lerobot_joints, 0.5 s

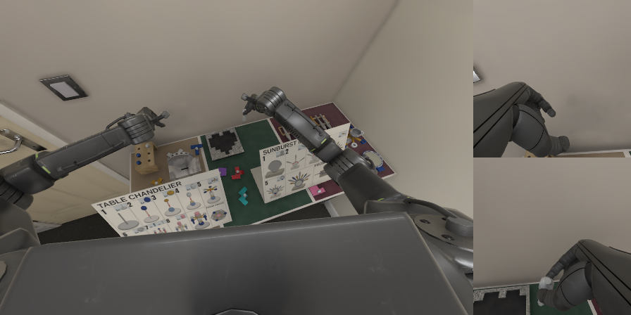R joints 40 26 -46 92 24 -63 72, 622 -88 284, 14 46 -88, 95 -30 0, 8, tips 13 23 104, 13 51 106, 6 37 55, -9 35 49, -18 34 45. L joints 55 59 -76 112 12 -68 110, 574 262 304, 40 -17 -90, -78 -58 -24, 20, tips 13 -17 104, 13 -62 105, 5 -37 62, -8 -34 55, -18 -32 50. Torso joints 909. Base. Head -5 61. Camera 120 -5 781, 48 -4 -88, -9 -100 0
{"right_j1.pos": 40.5, "right_j2.pos": 26.3, "right_j3.pos": -45.6, "right_j4.pos": 91.7, "right_j5.pos": 24.5, "right_j6.pos": -62.9, "right_j7.pos": 72.4, "right_grip.pos": 10, "right_thumb_x.pos": 13.4, "right_thumb_y.pos": 23.3, "right_thumb_z.pos": 104.3, "right_index_x.pos": 12.9, "right_index_y.pos": 51.1, "right_index_z.pos": 105.7, "right_middle_x.pos": 5.8, "right_middle_y.pos": 37.2, "right_middle_z.pos": 55.5, "right_ring_x.pos": -8.8, "right_ring_y.pos": 35.0, "right_ring_z.pos": 49.2, "right_little_x.pos": -18.0, "right_little_y.pos": 33.8, "right_little_z.pos": 44.9, "left_j1.pos": 54.9, "left_j2.pos": 58.6, "left_j3.pos": -75.5, "left_j4.pos": 112.2, "left_j5.pos": 12.5, "left_j6.pos": -67.8, "left_j7.pos": 110.0, "left_grip.pos": 25, "left_thumb_x.pos": 13.1, "left_thumb_y.pos": -16.7, "left_thumb_z.pos": 104.5, "left_index_x.pos": 12.8, "left_index_y.pos": -62.0, "left_index_z.pos": 105.3, "left_middle_x.pos": 5.4, "left_middle_y.pos": -36.9, "left_middle_z.pos": 62.2, "left_ring_x.pos": -8.4, "left_ring_y.pos": -33.5, "left_ring_z.pos": 55.5, "left_little_x.pos": -18.2, "left_little_y.pos": -32.4, "left_little_z.pos": 49.6, "t1.pos": 908.8, "forward.pos": 0.0, "left.pos": 0.0, "turn_left.pos": 0.0, "pan.pos": -4.9, "tilt.pos": 60.9}

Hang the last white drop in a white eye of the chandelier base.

{"right_j1.pos": 40.5, "right_j2.pos": 26.3, "right_j3.pos": -45.6, "right_j4.pos": 91.7, "right_j5.pos": 24.5, "right_j6.pos": -62.9, "right_j7.pos": 72.4, "right_grip.pos": 0, "right_thumb_x.pos": 13.6, "right_thumb_y.pos": 29.9, "right_thumb_z.pos": 102.7, "right_index_x.pos": 13.9, "right_index_y.pos": 44.1, "right_index_z.pos": 103.9, "right_middle_x.pos": 5.7, "right_middle_y.pos": 37.3, "right_middle_z.pos": 55.6, "right_ring_x.pos": -8.9, "right_ring_y.pos": 35.5, "right_ring_z.pos": 48.6, "right_little_x.pos": -17.7, "right_little_y.pos": 34.2, "right_little_z.pos": 44.6, "left_j1.pos": 48.3, "left_j2.pos": 57.1, "left_j3.pos": -73.1, "left_j4.pos": 97.7, "left_j5.pos": 13.6, "left_j6.pos": -67.2, "left_j7.pos": 120.6, "left_grip.pos": 25, "left_thumb_x.pos": 13.2, "left_thumb_y.pos": -16.6, "left_thumb_z.pos": 104.5, "left_index_x.pos": 12.8, "left_index_y.pos": -61.9, "left_index_z.pos": 105.3, "left_middle_x.pos": 5.4, "left_middle_y.pos": -36.9, "left_middle_z.pos": 62.3, "left_ring_x.pos": -8.4, "left_ring_y.pos": -33.6, "left_ring_z.pos": 55.6, "left_little_x.pos": -17.6, "left_little_y.pos": -32.4, "left_little_z.pos": 49.3, "t1.pos": 908.9, "forward.pos": 0.0, "left.pos": 0.0, "turn_left.pos": 0.0, "pan.pos": -4.9, "tilt.pos": 60.9}
